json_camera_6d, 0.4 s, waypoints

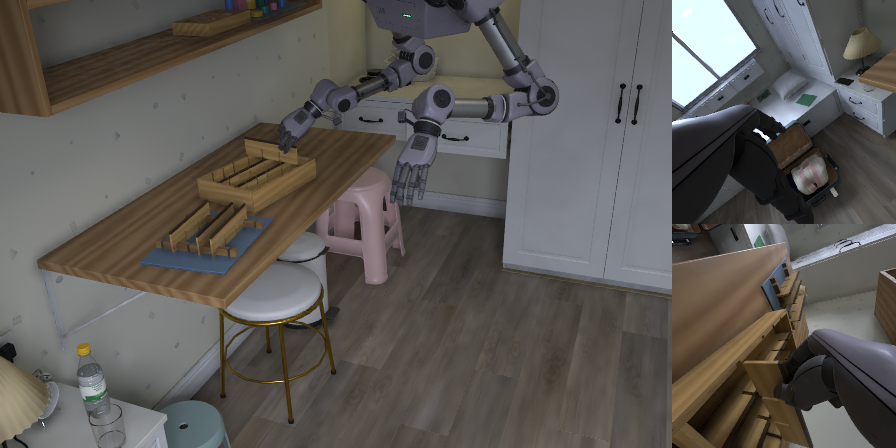R -160 -244 2223, -49 60 63, -49 41 -77, 0, tips 15 40 124, 21 55 126, 5 54 125, -11 40 60, -27 36 54. L 169 -78 1634, -2 91 42, 48 -36 80, 96, tips 15 12 123, 26 -105 124, 5 -106 125, -16 -106 122, -40 -102 103. Base. Camera 1757, -4 -90 -44
{"right": {"position": [-0.160, -0.244, 2.223], "rotation": [0.723, 0.684, -0.097, -0.491, 0.409, -0.769], "gripper": 0.000, "thumb": [0.015, 0.040, 0.124], "index": [0.021, 0.055, 0.126], "middle": [0.005, 0.054, 0.125], "ring": [-0.011, 0.040, 0.060], "little": [-0.027, 0.036, 0.054]}, "left": {"position": [0.169, -0.078, 1.634], "rotation": [-0.878, -0.221, 0.426, 0.479, -0.362, 0.800], "gripper": 0.096, "thumb": [0.015, 0.012, 0.123], "index": [0.026, -0.105, 0.124], "middle": [0.005, -0.106, 0.125], "ring": [-0.016, -0.106, 0.122], "little": [-0.040, -0.102, 0.103]}, "base": [0.000, 0.000, 0.000]}

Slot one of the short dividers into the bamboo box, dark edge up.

{"right": {"position": [-0.157, -0.233, 2.229], "rotation": [0.719, 0.688, -0.094, -0.491, 0.408, -0.770], "gripper": 0.000, "thumb": [0.021, 0.074, 0.106], "index": [0.019, 0.035, 0.117], "middle": [0.005, 0.039, 0.116], "ring": [-0.011, 0.040, 0.060], "little": [-0.027, 0.036, 0.054]}, "left": {"position": [0.169, -0.078, 1.634], "rotation": [-0.878, -0.220, 0.426, 0.479, -0.362, 0.800], "gripper": 0.096, "thumb": [0.015, 0.012, 0.123], "index": [0.026, -0.105, 0.124], "middle": [0.005, -0.106, 0.125], "ring": [-0.016, -0.106, 0.122], "little": [-0.040, -0.102, 0.103]}, "base": [0.000, 0.000, 0.000]}
